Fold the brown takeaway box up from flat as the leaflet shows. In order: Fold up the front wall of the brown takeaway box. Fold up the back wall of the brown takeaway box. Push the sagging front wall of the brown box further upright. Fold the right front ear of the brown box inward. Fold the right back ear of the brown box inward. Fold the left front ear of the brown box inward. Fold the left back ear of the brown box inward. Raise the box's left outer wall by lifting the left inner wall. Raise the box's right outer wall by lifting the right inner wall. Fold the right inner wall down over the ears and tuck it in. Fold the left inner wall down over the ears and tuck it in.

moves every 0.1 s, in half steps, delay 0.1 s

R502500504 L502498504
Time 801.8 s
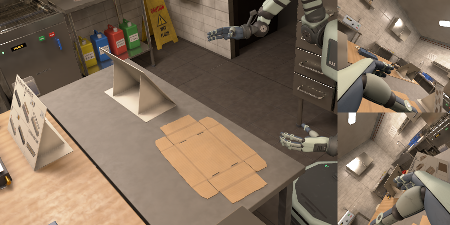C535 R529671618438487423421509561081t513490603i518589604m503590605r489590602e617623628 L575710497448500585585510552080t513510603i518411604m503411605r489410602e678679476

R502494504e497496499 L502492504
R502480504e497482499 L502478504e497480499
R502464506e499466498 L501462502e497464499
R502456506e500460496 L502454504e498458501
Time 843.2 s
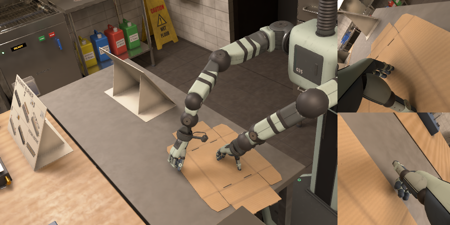C535 R479767535519598512417522449000t554580567i519557582m505549581r489555583e525687594 L524769531498600500561502421080t512508604i518412605m502411605r490412602e584673485

R536466524501502497500m500509505e478476549 Lm496505502
R551468528498500505500e474480576
R555478531492500517500m500504502
R550492526485500526500 Lt502499500m496506502
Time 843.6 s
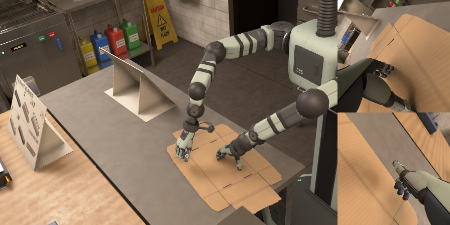C535 R487759539518598512416521450000t554580567i519557582m505557586r489555583e522682603 L524769531498600500561501421080t512508604i518412605m502411605r490412602e584674485

R550510524480498530500 Lm497506503
R546518521480498530500
R540522518483500527500
R532524513486500523500
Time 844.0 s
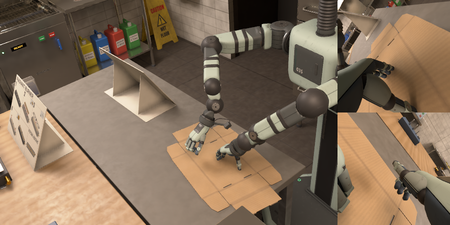C535 R498761544494600497414493449000t554580567i519557582m505559587r489555583e519684620 L524769531498600500561502421080t513508604i518412605m503411605r490412602e584674485

R518518507489500516500 Lm497506502
R506508504e501512513 Lt501499500
Re501506506
hold
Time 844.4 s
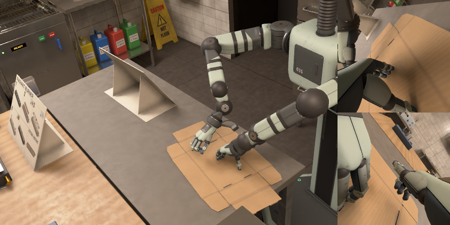C535 R500763545487599492415484450000t554580567i519557582m505559587r489555583e520686623 L524769531498600500561502421080t513508603i518412605m503412605r490412602e584674485

Lt501498500
L505526491t501496500
L507530495492498491500m497506502
L507532497489500490500
L507534497t500497501m497506503
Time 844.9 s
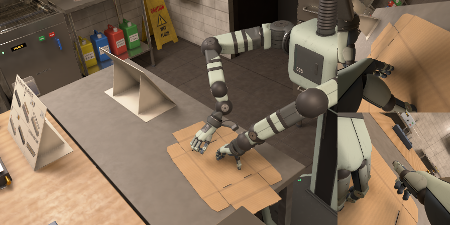C535 R500763545487599492415484450000t554580567i519557582m505559587r489555583e520686623 L524769531498600500561501421080t514506603i518412605m503412605r490412602e583674485

hold
R497502499 L508534494m498505504
R476502489501500502500
R448502476 Lm499503503
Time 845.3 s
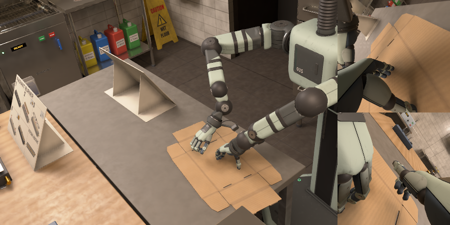C535 R498763545486599492415484450000t554580567i519557582m505559587r489555583e520686623 L524769531497600499561501421080t514506604i518412605m502414605r490412602e583673486

R425504467499500503500 Lt499498500m499503503
R414508461e502510464 Lm499502503
R411516460e505522456 L510534493491500489500
R414524461 Lm499501504
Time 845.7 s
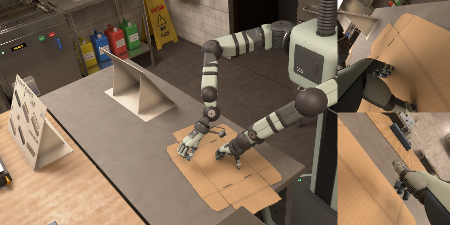C535 R484764538485599492415483450000t554580567i519557582m505559587r489555583e520687617 L524769531497600499561501421080t514506604i518412605m503414605r490412602e583673486

R435536471
R462544484 Lm499500504
R484546494 Lt499501500m499500503
R494538501 Lt499503500
